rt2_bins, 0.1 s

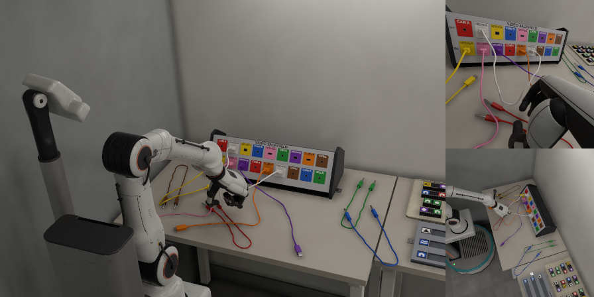R 505 -17 51, 0 31 -95, 75 -63 -21, 12, tips 24 43 155, 24 91 157, 9 61 105, -14 57 93, -30 56 84. Base. Camera -919 -690 1178, 79 36 -50, 38 -92 -7

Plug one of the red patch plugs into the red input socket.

0 129 127 126 129 126 130 233 128 128 128 128 128 128 128 128 128 128 128 128 128 128 128 128 128 128
